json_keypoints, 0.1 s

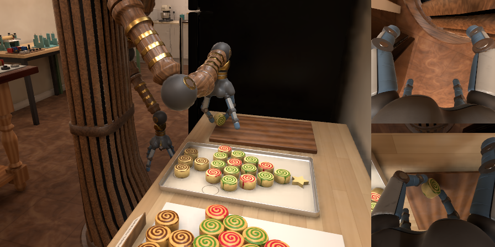R 426 -9 949, 0 0 -100, 77 63 0, 46, tips 0 -33 179, 133 0 167, 0 33 179, -134 0 167. L 65 298 524, -1 0 -100, -47 -88 0, 195, tips 0 110 179, 110 0 179, 0 -110 179, -110 0 179. Base. Camera 540 -1284 1442, -19 91 -38, 98 20 0
{"right": {"points": [425.9, -9.3, 1069.0, 400.5, -29.7, 949.0, 451.4, 11.8, 949.1], "thumb": [0.0, -32.7, 178.5], "index": [133.3, 0.1, 167.3], "middle": [-0.2, 32.6, 178.9], "ring": [-133.7, 0.0, 167.3]}, "left": {"points": [66.1, 298.6, 643.6, 15.1, 203.1, 524.1, 115.7, 393.5, 523.1], "thumb": [0.0, 109.7, 178.9], "index": [109.7, 0.0, 178.8], "middle": [0.0, -109.8, 178.8], "ring": [-109.8, 0.0, 178.8]}, "base": [0.0, 0.0, 0.000]}

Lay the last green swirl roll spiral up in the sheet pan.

{"right": {"points": [411.5, -41.7, 1068.7, 387.9, -50.7, 948.6, 435.3, -32.3, 948.7], "thumb": [0.0, -30.4, 177.5], "index": [134.0, 0.1, 166.5], "middle": [-0.2, 28.7, 177.6], "ring": [-134.9, 0.0, 166.3]}, "left": {"points": [66.1, 298.4, 643.8, 15.0, 203.0, 524.3, 115.7, 393.4, 523.3]}, "base": [-0.1, -0.2, 0.000]}
